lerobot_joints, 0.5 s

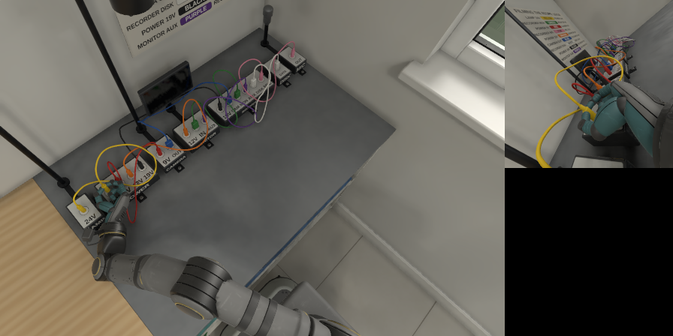R joints -18 74 12 62 62 -73 49, 703 110 865, 100 1 -1, 1 -100 -8, 0, tips 15 30 90, 16 47 92, 5 38 53. Torso joints 493. Base. Camera 218 87 1655, 29 -34 -90, -70 -71 5
{"j1.pos": -18.3, "j2.pos": 73.7, "j3.pos": 11.9, "j4.pos": 62.1, "j5.pos": 61.5, "j6.pos": -73.2, "j7.pos": 49.0, "grip.pos": 0, "thumb_x.pos": 14.6, "thumb_y.pos": 29.5, "thumb_z.pos": 90.0, "index_x.pos": 15.7, "index_y.pos": 47.0, "index_z.pos": 92.0, "middle_x.pos": 5.4, "middle_y.pos": 37.9, "middle_z.pos": 52.9, "t1.pos": 493.4, "forward.pos": 0.0, "left.pos": 0.0, "turn_left.pos": 0.0}

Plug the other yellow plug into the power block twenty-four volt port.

{"j1.pos": -18.5, "j2.pos": 74.9, "j3.pos": 11.8, "j4.pos": 61.1, "j5.pos": 61.5, "j6.pos": -73.2, "j7.pos": 49.2, "grip.pos": 0, "thumb_x.pos": 18.5, "thumb_y.pos": 51.6, "thumb_z.pos": 75.0, "index_x.pos": 20.3, "index_y.pos": 26.1, "index_z.pos": 74.6, "middle_x.pos": 5.4, "middle_y.pos": 37.9, "middle_z.pos": 52.8, "t1.pos": 493.2, "forward.pos": 0.1, "left.pos": -0.1, "turn_left.pos": 0.0}
